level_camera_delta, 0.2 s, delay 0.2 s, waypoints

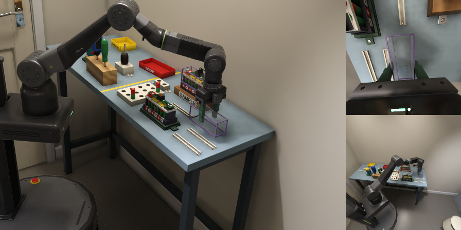R 186 786 1373, 0 100 0, 81 0 59, 54. Base. Camera 849, 3 50 87, 100 -7 0

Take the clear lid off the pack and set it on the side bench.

R500515500500500500491 B500501500
